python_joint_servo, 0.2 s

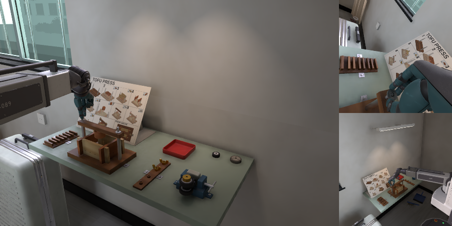R joints -24 88 100 20 -56 -33, 637 332 179, -1 0 -100, 63 78 0, 15, tips 14 32 122, 23 64 123, 6 61 122, -8 29 64, -17 31 56. Torso joints 701. Base. Camera 55 -609 597, 74 57 -36, 61 -79 2
arm.servo_j([-0.416, 1.533, 0.100, 0.344, -0.973, -0.584])
arm.gripper.move(0.015)
arm.move_thumb(0.014, 0.032, 0.122)
arm.move_index(0.023, 0.064, 0.123)
arm.move_middle(0.006, 0.061, 0.122)
arm.move_ring(-0.008, 0.029, 0.064)
arm.move_little(-0.017, 0.031, 0.056)
torso.move(0.701)
base.move(0.000, 0.000, 0.000)

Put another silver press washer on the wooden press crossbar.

arm.servo_j([-0.416, 1.519, 0.101, 0.348, -0.960, -0.590])
arm.gripper.move(0.001)
arm.move_thumb(0.016, 0.042, 0.118)
arm.move_index(0.022, 0.058, 0.122)
arm.move_middle(0.006, 0.056, 0.121)
arm.move_ring(-0.009, 0.029, 0.063)
arm.move_little(-0.016, 0.031, 0.057)
